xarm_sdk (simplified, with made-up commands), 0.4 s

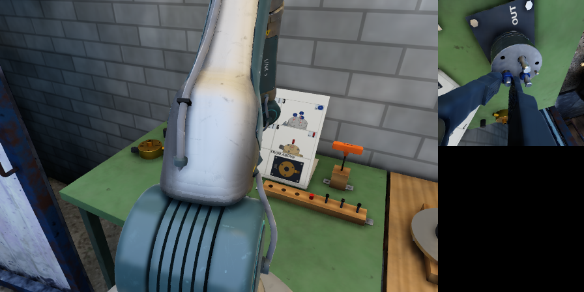R 478 196 101, -4 46 -89, -81 50 30, 17. Base. Camera -131 -104 601, 77 37 -52, 43 -90 -2
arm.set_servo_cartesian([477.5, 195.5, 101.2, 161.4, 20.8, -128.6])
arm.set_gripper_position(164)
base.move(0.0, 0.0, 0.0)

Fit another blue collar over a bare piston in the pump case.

arm.set_servo_cartesian([478.1, 195.4, 99.6, 161.5, 20.8, -128.7])
arm.set_gripper_position(259)
base.move(0.2, -0.2, 0.0)
